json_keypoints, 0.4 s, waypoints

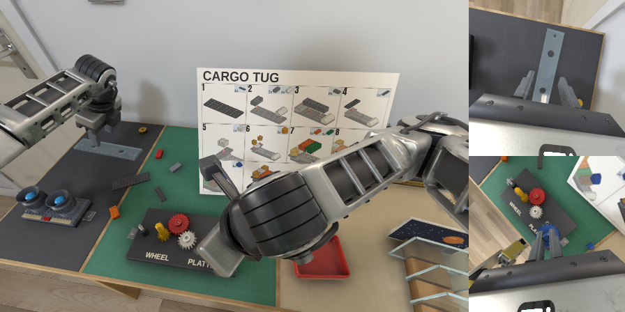R 263 7 905, 29 31 -91, 72 -69 0, 11. L 598 324 867, 13 39 -91, 95 -31 0, 48. Base. Camera 119 -8 1263, 67 -7 -74, -10 -100 0
{"right": {"points": [227.4, -30.3, 1013.5, 251.5, 17.3, 905.0, 273.7, -3.9, 904.9]}, "left": {"points": [583.0, 277.6, 975.9, 630.6, 313.9, 866.5, 566.1, 335.0, 866.5]}, "base": [0.0, 0.0, 0.000]}

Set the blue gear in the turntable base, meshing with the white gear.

{"right": {"points": [250.2, -7.1, 990.7, 277.6, 37.2, 882.1, 292.2, 23.5, 882.1]}, "left": {"points": [583.2, 278.0, 975.7, 630.9, 314.2, 866.3, 566.4, 335.3, 866.2]}, "base": [-0.1, 0.1, 0.000]}
